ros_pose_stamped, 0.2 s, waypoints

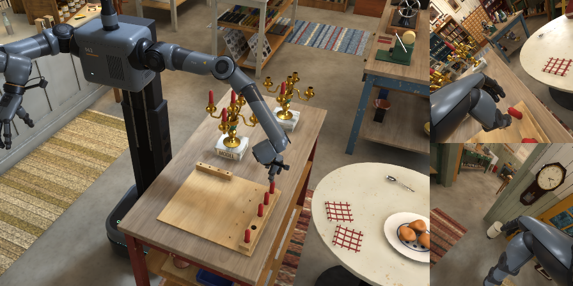R 606 -25 424, 0 0 -100, 100 0 0, 96, tips 17 -13 122, 29 106 123, 6 107 125, -18 107 121. L 180 758 129, 0 1 -100, 99 -10 0, 38, tips 17 -20 124, 26 -74 125, 6 -74 124, -13 -40 66. Base. Camera 1306 944 1205, -72 -28 -63, -36 93 0
right_pose: {position: {x: 0.6063, y: -0.0254, z: 0.4236}, orientation: {x: 0.707, y: 0.707, z: 0.000, w: 0.000}}
right_gripper: {position: 0.0960}
right_thumb: {thumb_x: 0.0169, thumb_y: -0.0127, thumb_z: 0.1219}
right_index: {index_x: 0.0291, index_y: 0.1060, index_z: 0.1235}
right_middle: {middle_x: 0.0056, middle_y: 0.1070, middle_z: 0.1246}
right_ring: {ring_x: -0.0180, ring_y: 0.1068, ring_z: 0.1211}
left_pose: {position: {x: 0.1804, y: 0.7583, z: 0.1291}, orientation: {x: -0.743, y: -0.669, z: -0.004, w: 0.002}}
left_gripper: {position: 0.0379}
left_thumb: {thumb_x: 0.0169, thumb_y: -0.0196, thumb_z: 0.1235}
left_index: {index_x: 0.0260, index_y: -0.0742, index_z: 0.1246}
left_middle: {middle_x: 0.0056, middle_y: -0.0739, middle_z: 0.1243}
left_ring: {ring_x: -0.0131, ring_y: -0.0403, ring_z: 0.0665}
base: {forward: 0.0000, left: 0.0000, turn_left: 0.000}

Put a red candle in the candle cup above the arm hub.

right_pose: {position: {x: 0.6065, y: -0.0254, z: 0.4234}, orientation: {x: 0.707, y: 0.707, z: 0.000, w: 0.000}}
right_thumb: {thumb_x: 0.0168, thumb_y: -0.0127, thumb_z: 0.1219}
left_pose: {position: {x: 0.1823, y: 0.7600, z: 0.1095}, orientation: {x: -0.745, y: -0.667, z: -0.004, w: 0.002}}
left_thumb: {thumb_x: 0.0168, thumb_y: -0.0195, thumb_z: 0.1235}
left_index: {index_x: 0.0259, index_y: -0.0741, index_z: 0.1246}
left_ring: {ring_x: -0.0133, ring_y: -0.0404, ring_z: 0.0657}
